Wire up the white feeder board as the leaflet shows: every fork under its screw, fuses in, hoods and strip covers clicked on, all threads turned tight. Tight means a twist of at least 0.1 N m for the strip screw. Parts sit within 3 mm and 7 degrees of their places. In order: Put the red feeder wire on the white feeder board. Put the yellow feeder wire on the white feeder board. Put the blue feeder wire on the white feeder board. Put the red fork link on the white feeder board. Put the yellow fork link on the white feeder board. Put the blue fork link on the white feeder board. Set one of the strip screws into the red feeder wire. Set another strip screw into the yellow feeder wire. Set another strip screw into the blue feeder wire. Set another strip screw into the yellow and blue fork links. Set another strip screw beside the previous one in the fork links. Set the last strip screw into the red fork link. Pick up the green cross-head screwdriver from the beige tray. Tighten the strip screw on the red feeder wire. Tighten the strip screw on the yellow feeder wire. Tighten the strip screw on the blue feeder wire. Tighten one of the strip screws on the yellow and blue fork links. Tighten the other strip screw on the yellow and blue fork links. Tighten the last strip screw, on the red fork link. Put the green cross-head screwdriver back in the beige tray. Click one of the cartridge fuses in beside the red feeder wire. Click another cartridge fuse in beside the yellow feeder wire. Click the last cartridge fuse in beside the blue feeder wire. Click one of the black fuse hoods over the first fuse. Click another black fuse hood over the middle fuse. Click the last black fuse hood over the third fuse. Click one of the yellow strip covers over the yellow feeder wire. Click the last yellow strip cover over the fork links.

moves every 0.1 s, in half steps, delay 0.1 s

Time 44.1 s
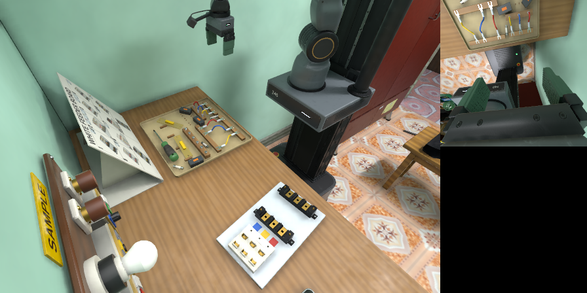C546 R503599469500600500444500583094e582518474

hold
B495500505
B482500518
B466499534
R506498502 B456498546
B455498547
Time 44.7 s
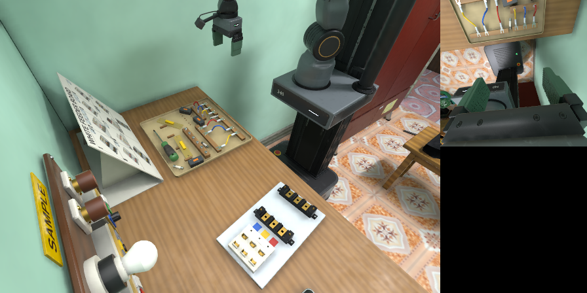C546 R512599467500600500439500579094e588518477

R498500499 B462499537
B477499521
B492500510
B500500511
R497502500 B501500522
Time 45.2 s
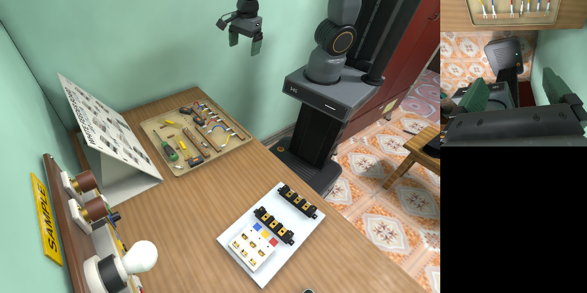C546 R525599466500600500431500572094e602518485

R502498501 B500500537
B500500549
R500500497 B500500559
B500500567
B500500573
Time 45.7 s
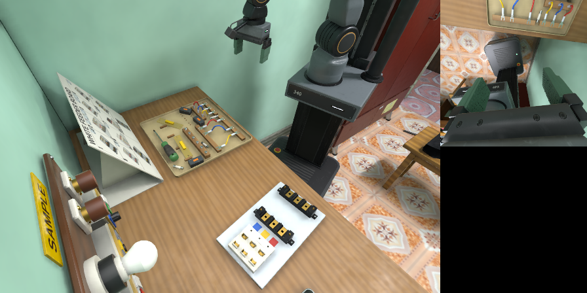C546 R531599450500600500420500560094e603518482

R501500498 B500500577
B500500579
B500500580
B500500578
B500500574
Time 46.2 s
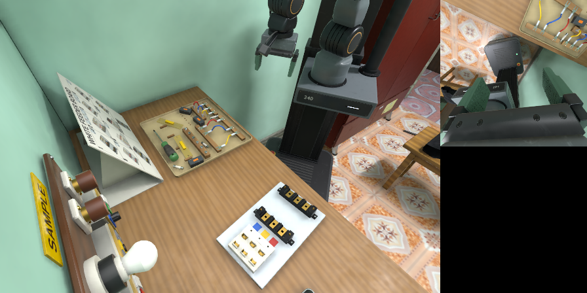C546 R549599426500600500407500536094e609518477

B500500568
B500500559
R499500502 B500500549
B500500538
B500500527
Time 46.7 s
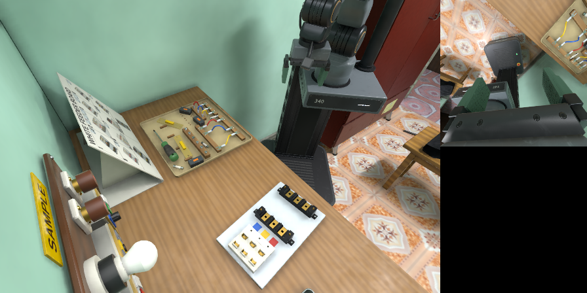C546 R566599412500600500401500514094e614518474

B500500514
R497500500 B501500501
B504500488
B509500476
B514499465
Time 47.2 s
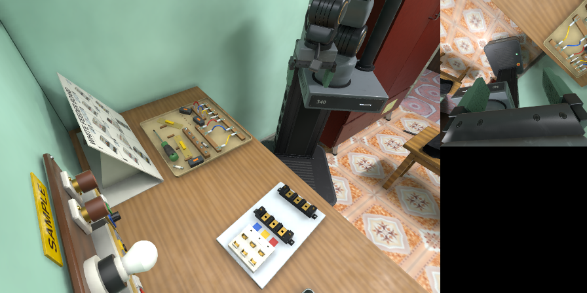C546 R567599410500600500401500512094e615518473

B518499454
R497500500 B521499446
R499500502 B525498439
B528498432
B530498427
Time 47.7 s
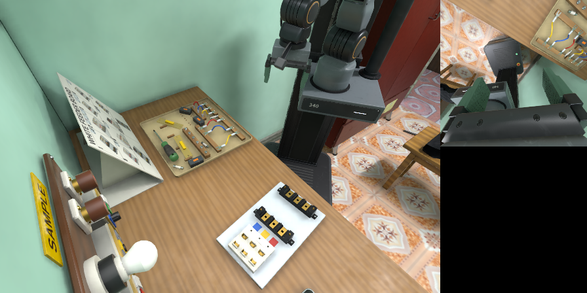C546 R549599412500600500405500531094e609518465

B531498423
R499500502 B532497420
B533497418
B533497421
B532498425
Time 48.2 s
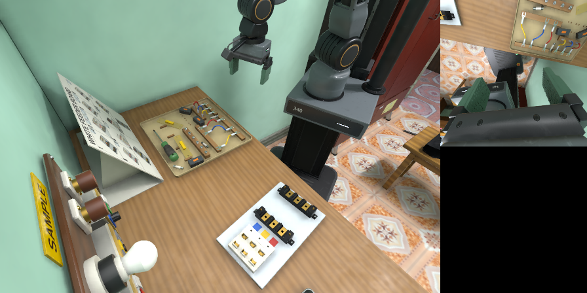C546 R523599420500600500418500557094e596518455

B530498427
B527498433
B524498438
B521498448
B518499457
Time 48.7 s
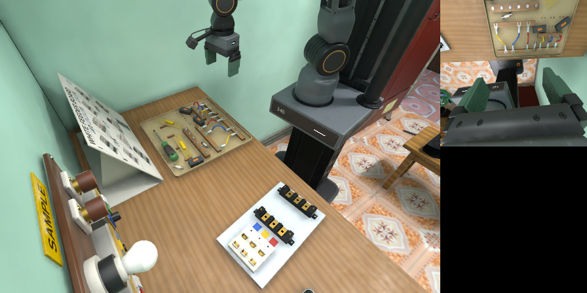C546 R503599434500600500435500576094e582518449

B514499468
R501500498 B509499478
B504499488
hold
hold
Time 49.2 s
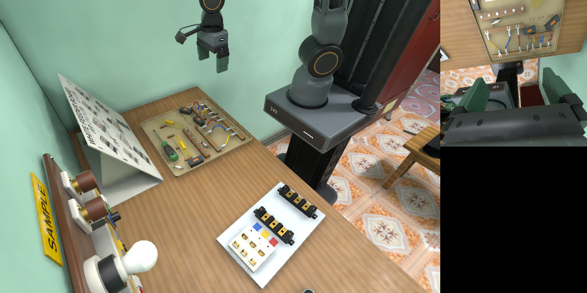C546 R497600439500600500442500581094e576518447

hold
B500500500
R500506500e500506500
R500522500e500522500
R500538500e500538500
R500544500e500544500
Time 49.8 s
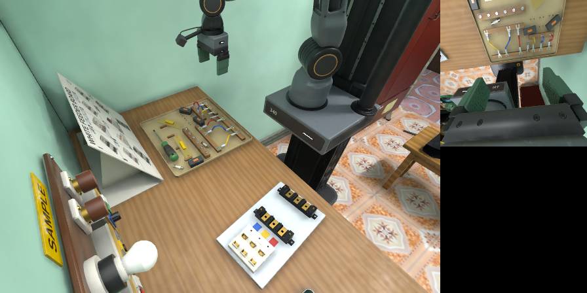C546 R497603439500600500442500581094e576520447

R500542500e500544500
R500530500e500534500
hold
hold
hold
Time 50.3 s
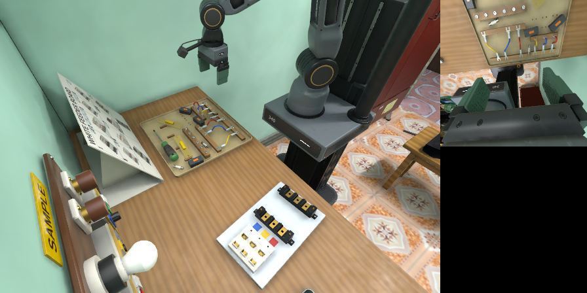C546 R497610439500600500442500581094e576529447

R500502500
R500502500
R498504503500500500460
R489518517500500500460
R479534534500500500460
R471556548500502500460
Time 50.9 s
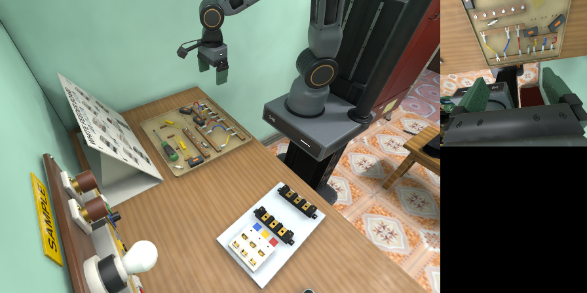C546 R497612440500600500442500581089e574529447

R466570555500502500460
R468580556500502500460
R468582556500502500460
R468580556
R465580556
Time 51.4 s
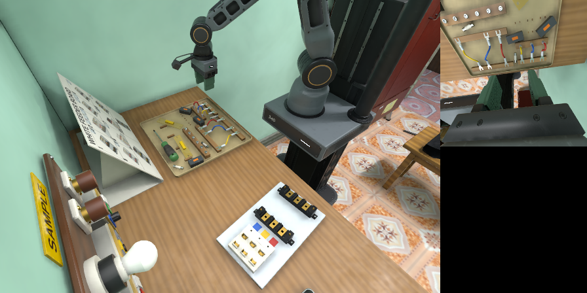C546 R488630454501600499443501582044e559533450

R465580556502502501500
R466578555
R468568551
R473556545
R481542531
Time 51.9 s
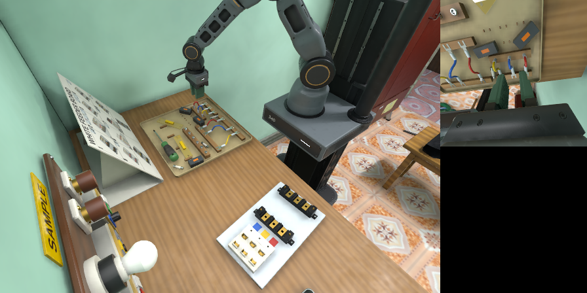C546 R479650468501600500444501583022e541543457

R491530516
R496514505
hold
hold
R501502498
R500516500
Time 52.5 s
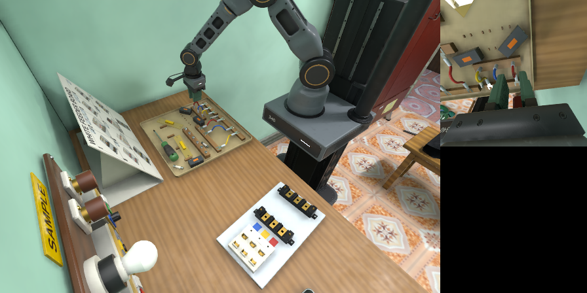C546 R477657473500600500444500583022e536548460

R500530500
R500536500
R500532500
R500520500
hold
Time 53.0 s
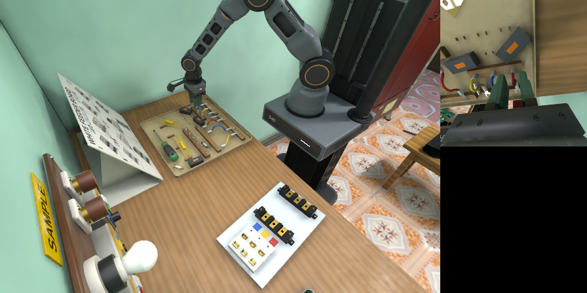C546 R477663472501600500444500583022e533551461

hold
R500498500500500500494
hold
R500500500
hold
R500500500500500500494
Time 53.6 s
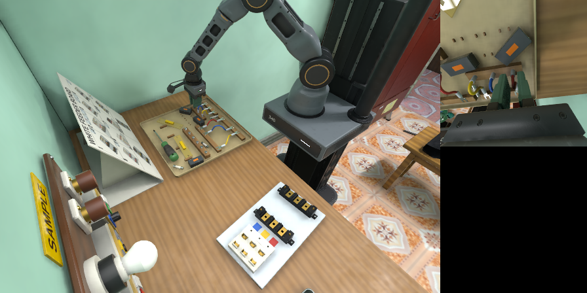C546 R477664472501600500444500583016e532552461

hold
R500500500500500500497
hold
R500500500500500500497
hold
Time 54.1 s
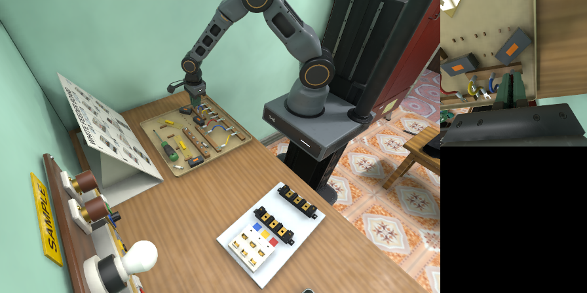C546 R477664472501600500444500583005e532552461

hold
R500500500500500500504
hold
hold
hold
hold
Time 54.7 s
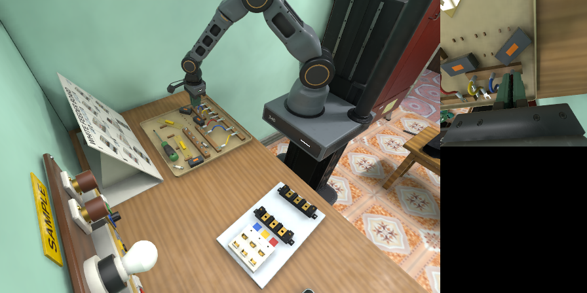C546 R477664472501600500444500583005e532552461

hold
R500474500
R501450498
R502436497
R504442488
R511462468
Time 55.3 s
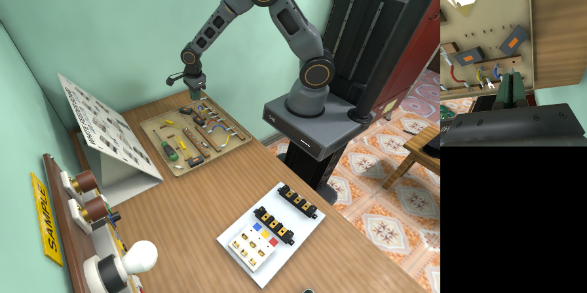C546 R477654472500600500444500583005e537547460

R521486443
R530498417500498500500
R537500402
R541498396500498500500
R540498395498496499500
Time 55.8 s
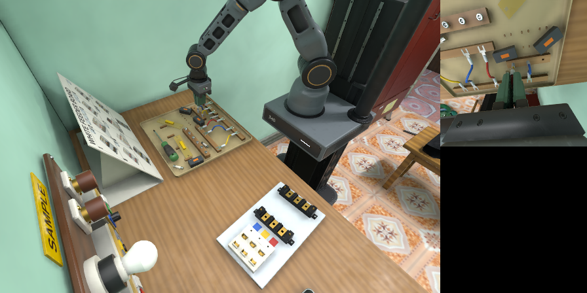C546 R484651453500600501443500582005e543541452

R540498395
R540498395499496502500
R540498395
R540498395498496499500
R540500395
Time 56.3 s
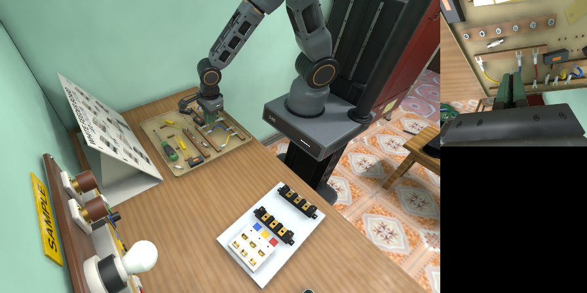C546 R495650426499600501441499580005e550537440

R540498395498496499500
R540498395
R539498396500496500500
R537498395
R538498393497496500500
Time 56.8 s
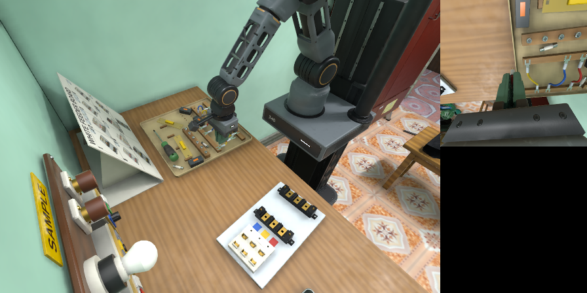C546 R506650398500600501438499578005e555537430

R541500393
R538498393498496499500
R537498395
R537498395500496500500
R540498395
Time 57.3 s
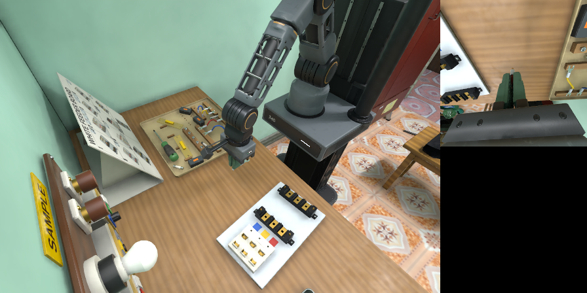C546 R517649371500600501436499577005e558540418

R538498393500496500500
R538500393
R538500393498496499500
R540498395
R539498396
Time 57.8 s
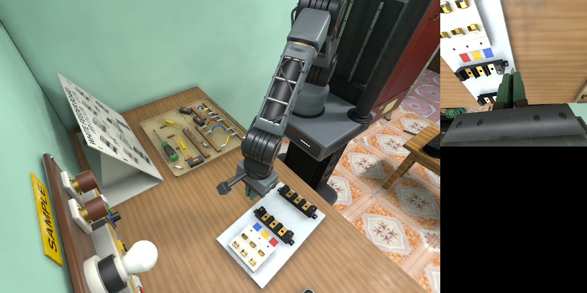C546 R528649343500600501433499574005e560547403

R538498401499498502500
R533502410
R524510435
R513518462
R504512485498500499500
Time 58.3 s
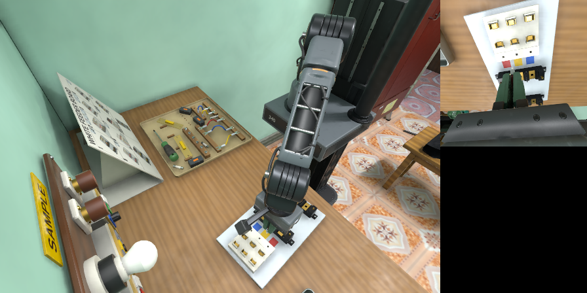C546 R537650321499600501432499574005e564558391

hold
hold
hold
R501506488
R504512478
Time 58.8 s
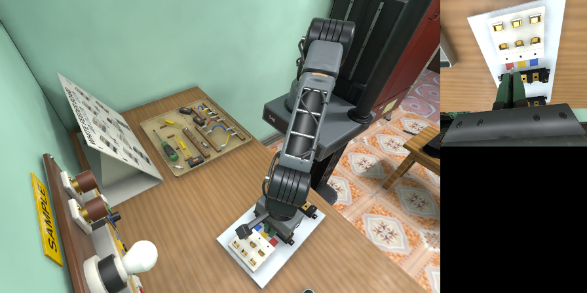C546 R537651320500600500433499574005e563560389

R503522482
R502524494
R500526500
R500526500
R500526500
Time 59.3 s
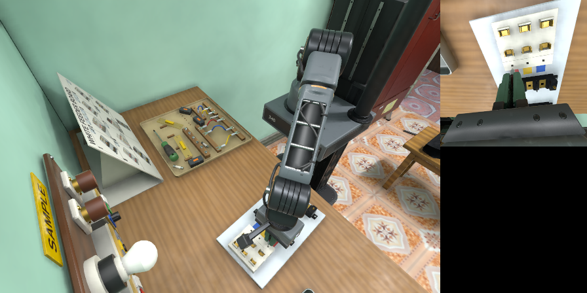C546 R537657317500600501433499574005e563565386

R500522500
R500512500
hold
hold
R500500500501500498511
hold
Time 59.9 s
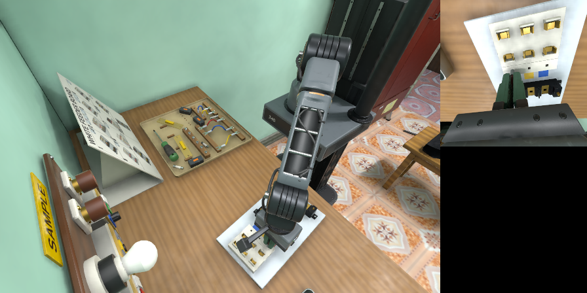C546 R537661317500600500433499574005e563567385

R499500502500500500500
hold
R500500500
hold
hold
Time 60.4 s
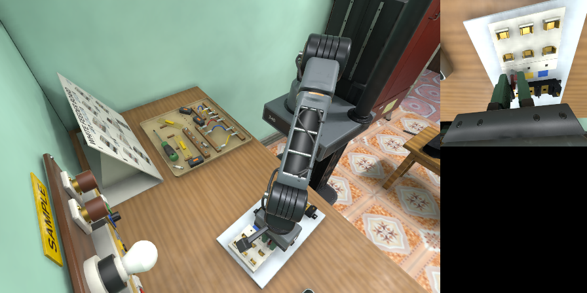C546 R537661317500600501432499574016e563567385

hold
R499478502500500500506
R497458508
R492462527
R482484549
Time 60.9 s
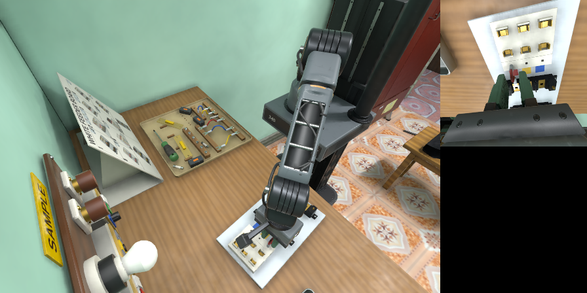C546 R537655318500600501432500574022e563564386

R473496575
R466498595500502500500
R463498605500504500500
R463500605500504500500
R465500606500504500500
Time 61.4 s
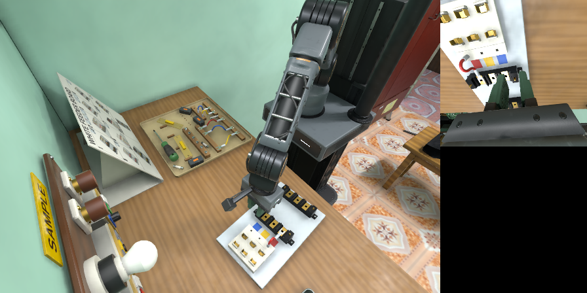C546 R529654340500600500434500575022e560553397

R465500606
R463498605503504500500
R463498605503504500500
R463500605500504500500
R465500606500504500500
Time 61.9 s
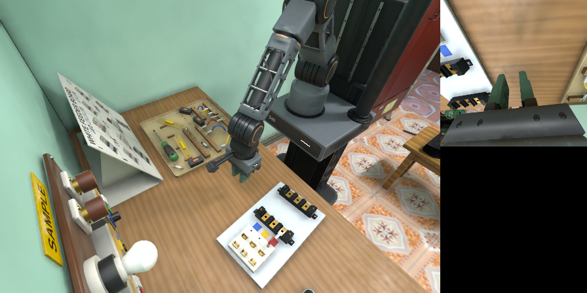C546 R519654368500600500436500577022e557544412

R463500605
R463500605502504501500
R463500605
R462498607500504500500
R462498607
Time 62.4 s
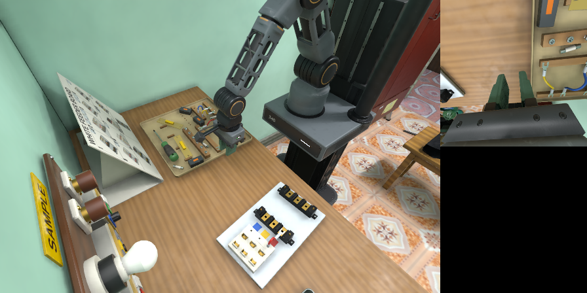C546 R509654396500600500439500579022e554539425

R463500605503504500500
R462500607503504500500
R462500607502504501500
R460500605
R461500604502504501500
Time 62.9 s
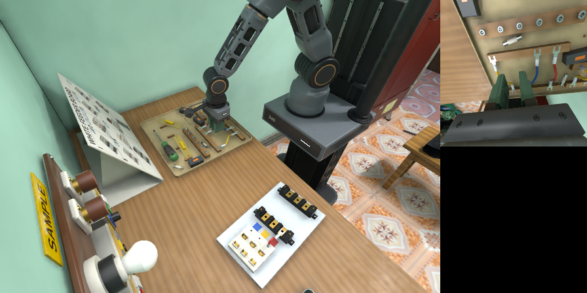C546 R499654424500600499442501581022e550538437

R463500605
R462498607500504500500
R463498602
R465502592
R474510563503500500500
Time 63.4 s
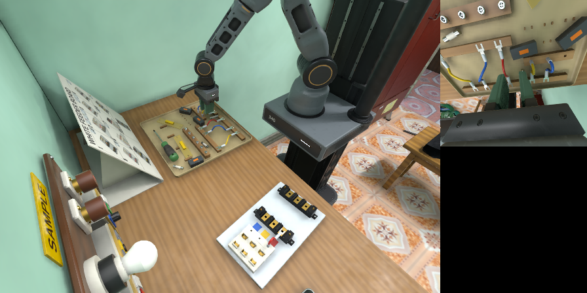C546 R489654451500600499444501583022e546540449

R485518536
R492514514
hold
hold
hold
hold
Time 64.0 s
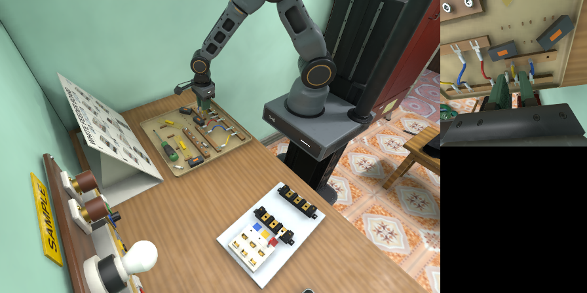C546 R487657458501600500444501583022e542542453

R500514500
R500530500
R500538500
R500534500502502501500
R501520498
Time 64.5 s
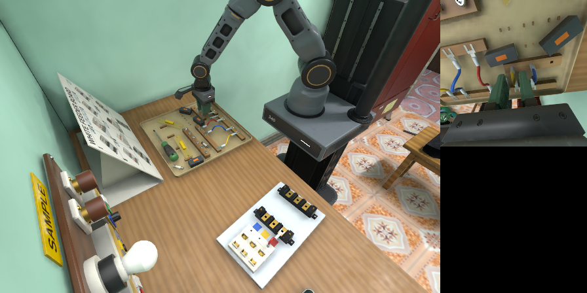C546 R486662458501600500444500583022e539545453

hold
hold
R500500500500500500494
hold
hold
hold
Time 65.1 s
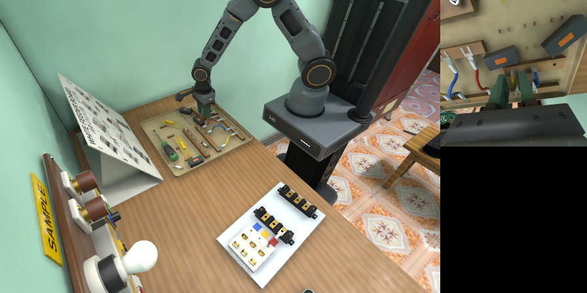C546 R487664457500600501445500583019e537546453

R500500500500500500495
hold
R502500501500500500497
hold
R500500500500500500497
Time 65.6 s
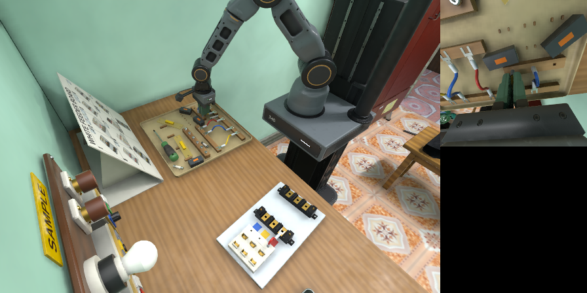C546 R487664458500600501445500583005e537546453

hold
hold
R500500500500500500504
hold
hold
hold
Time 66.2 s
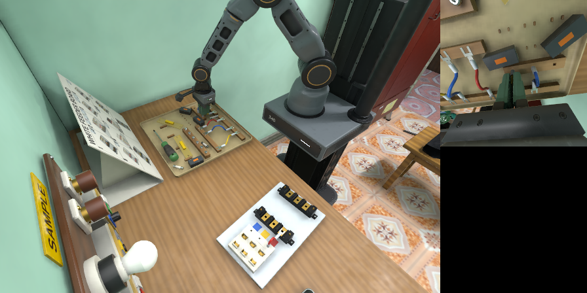C546 R487664457500600501445500583005e537546453

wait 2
R500476500
R500450500
R501434498
R503436490
R511448466
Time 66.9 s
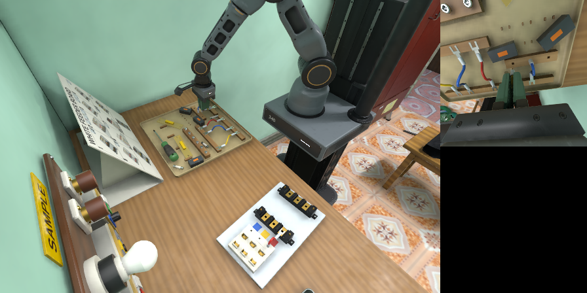C546 R487656457500600501445499583005e543542452

R519462439500498500500
R527472415
R530478405498498499500
R533482397498496499500
R534486395
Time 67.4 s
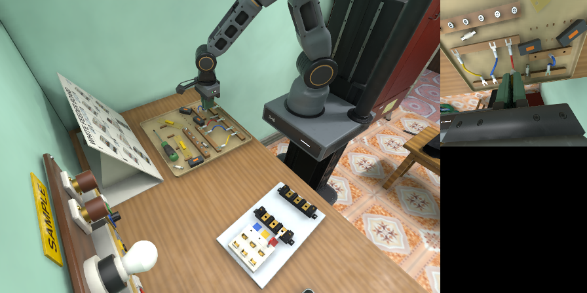C546 R492645441500600501444499583005e553536446

R534490395497496500500
R533492397497496500500
R533492397498496499500
R533494394500496500500
R531496396500496500500
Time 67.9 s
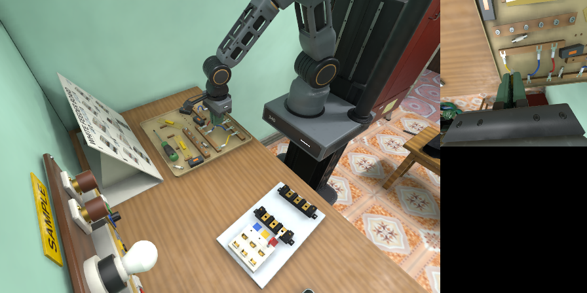C546 R502642414500600501441499581005e559534437

R533498397498496499500
R534498395498496499500
R533500394498496499500
R533500394498496499500
R533502394498496499500
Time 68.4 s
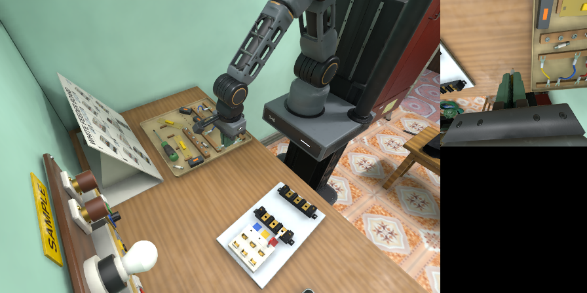C546 R511641386500600501438499578005e560536427

R533504394
R533504394497496500500
R533506394
R533506394500496500500
R533510394500496500500
